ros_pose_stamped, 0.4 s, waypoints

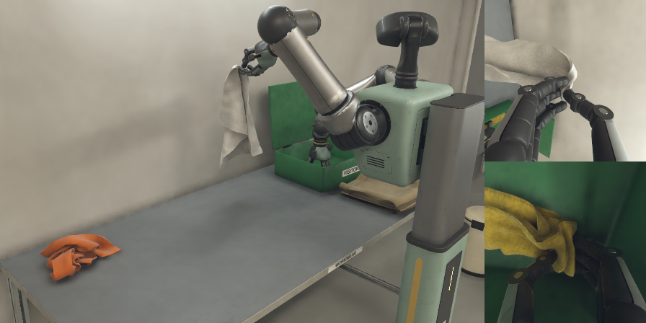R 547 -299 40, 0 0 -100, -99 -12 0, 22, tips 0 -22 145, 23 18 147, 0 18 147, -23 18 147. L 589 131 561, 87 -1 -49, 49 4 87, 2, tips 0 6 143, 23 -4 144, 0 -14 147, -23 -3 144. Base. Camera -591 1358 814, 66 -68 -34, -71 -70 2
right_pose: {position: {x: 0.5470, y: -0.2987, z: 0.0399}, orientation: {x: -0.750, y: 0.661, z: -0.002, w: 0.000}}
right_gripper: {position: 0.0221}
right_thumb: {thumb_x: 0.0000, thumb_y: -0.0215, thumb_z: 0.1454}
right_index: {index_x: 0.0230, index_y: 0.0182, index_z: 0.1467}
right_middle: {middle_x: 0.0000, middle_y: 0.0182, middle_z: 0.1466}
right_ring: {ring_x: -0.0230, ring_y: 0.0182, ring_z: 0.1466}
left_pose: {position: {x: 0.5894, y: 0.1311, z: 0.5606}, orientation: {x: 0.599, y: 0.622, z: 0.346, w: 0.367}}
left_gripper: {position: 0.0019}
left_thumb: {thumb_x: 0.0000, thumb_y: 0.0059, thumb_z: 0.1429}
left_index: {index_x: 0.0230, index_y: -0.0036, index_z: 0.1440}
left_middle: {middle_x: 0.0000, middle_y: -0.0137, middle_z: 0.1470}
left_ring: {ring_x: -0.0230, ring_y: -0.0027, ring_z: 0.1439}
base: {forward: 0.0000, left: 0.0000, turn_left: 0.000}

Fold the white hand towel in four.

right_pose: {position: {x: 0.5424, y: -0.2986, z: 0.0413}, orientation: {x: -0.750, y: 0.661, z: -0.002, w: 0.000}}
right_gripper: {position: 0.0300}
right_thumb: {thumb_x: 0.0000, thumb_y: -0.0234, thumb_z: 0.1456}
right_index: {index_x: 0.0230, index_y: 0.0222, index_z: 0.1467}
right_middle: {middle_x: 0.0000, middle_y: 0.0222, middle_z: 0.1466}
right_ring: {ring_x: -0.0230, ring_y: 0.0223, ring_z: 0.1466}
left_pose: {position: {x: 0.5897, y: 0.1307, z: 0.5608}, orientation: {x: 0.600, y: 0.623, z: 0.344, w: 0.364}}
left_gripper: {position: 0.0000}
left_thumb: {thumb_x: 0.0000, thumb_y: -0.0041, thumb_z: 0.1378}
left_index: {index_x: 0.0230, index_y: -0.0015, index_z: 0.1431}
left_middle: {middle_x: 0.0000, middle_y: -0.0026, middle_z: 0.1431}
left_ring: {ring_x: -0.0230, ring_y: -0.0024, ring_z: 0.1439}
base: {forward: 0.0000, left: 0.0001, turn_left: 0.000}
